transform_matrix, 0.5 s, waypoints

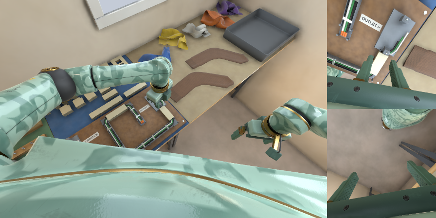R 277 -299 114, -1 0 -100, 0 100 0, 110. L 403 65 86, 0 0 -100, 88 -48 0, 37. Base. Camera 92 8 646, 45 6 -89, 14 -99 0
right matrix: -1.000 0.001 -0.007 0.277 0.001 1.000 0.001 -0.299 0.007 0.001 -1.000 0.114; gripper: 0.110
left matrix: 0.483 0.876 0.000 0.403 0.876 -0.483 -0.001 0.065 -0.001 0.001 -1.000 0.086; gripper: 0.037
base: 0.000 0.000 0.000

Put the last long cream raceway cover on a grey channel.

right matrix: -1.000 0.002 -0.007 0.277 0.002 1.000 0.001 -0.299 0.007 0.001 -1.000 0.114
left matrix: -0.293 0.956 -0.002 0.467 0.956 0.293 0.006 0.161 0.006 0.000 -1.000 0.088
